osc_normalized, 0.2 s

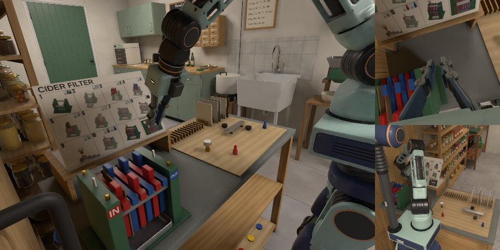R 484 373 268, 49 -1 -87, -1 -100 0, 14. Base. Camera -2 723 486, 65 -66 -38, -72 -69 -4

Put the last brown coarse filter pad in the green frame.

[0.120, -0.345, -0.002, 0.004, 0.011, 0.005, 0.80, 0.000, 0.000, 0.000]
